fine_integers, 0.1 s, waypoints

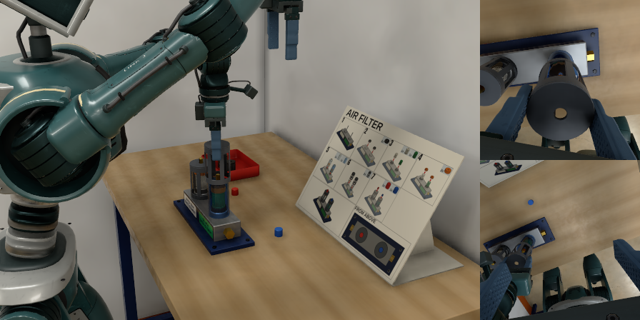R 479 -27 477, 0 0 -100, 0 -100 0, 110. L 371 127 221, 0 0 -100, -19 -98 0, 59. Base. Camera 156 -1096 674, 20 91 -36, 98 -22 -1
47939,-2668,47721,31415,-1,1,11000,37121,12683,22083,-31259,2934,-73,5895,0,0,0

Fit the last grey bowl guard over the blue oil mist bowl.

47956,-2664,47669,31416,-1,2,11000,37132,12731,21805,-31277,2889,-60,4898,27,23,2
